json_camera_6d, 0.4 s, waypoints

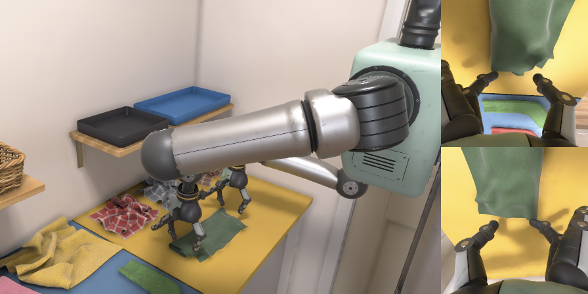R 37 200 1280, -9 90 42, -83 -30 47, 54, tips 0 -38 145, 23 100 131, 0 34 146, -23 99 133. L -106 272 1091, -10 90 42, 82 31 -48, 61, tips 0 43 145, 23 -103 129, 0 -37 147, -23 -99 133. Base. Camera 1549, 8 -91 -41
{"right": {"position": [0.037, 0.200, 1.280], "rotation": [-0.548, 0.304, -0.779, -0.831, -0.303, 0.466], "gripper": 0.054, "thumb": [0.000, -0.038, 0.145], "index": [0.023, 0.100, 0.131], "middle": [0.000, 0.034, 0.146], "ring": [-0.023, 0.099, 0.133]}, "left": {"position": [-0.106, 0.272, 1.091], "rotation": [0.563, -0.294, 0.772, 0.820, 0.313, -0.478], "gripper": 0.061, "thumb": [0.000, 0.043, 0.145], "index": [0.023, -0.103, 0.129], "middle": [0.000, -0.037, 0.147], "ring": [-0.023, -0.099, 0.133]}, "base": [0.000, 0.000, 0.000]}

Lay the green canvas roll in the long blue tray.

{"right": {"position": [0.032, 0.230, 1.287], "rotation": [-0.547, 0.305, -0.779, -0.832, -0.302, 0.466], "gripper": 0.051, "thumb": [0.000, -0.035, 0.145], "index": [0.023, 0.103, 0.130], "middle": [0.000, 0.034, 0.147], "ring": [-0.023, 0.103, 0.129]}, "left": {"position": [-0.104, 0.298, 1.106], "rotation": [0.563, -0.295, 0.772, 0.820, 0.315, -0.478], "gripper": 0.056, "thumb": [0.000, 0.037, 0.145], "index": [0.023, -0.102, 0.129], "middle": [0.000, -0.036, 0.146], "ring": [-0.023, -0.103, 0.129]}, "base": [0.000, 0.000, 0.000]}
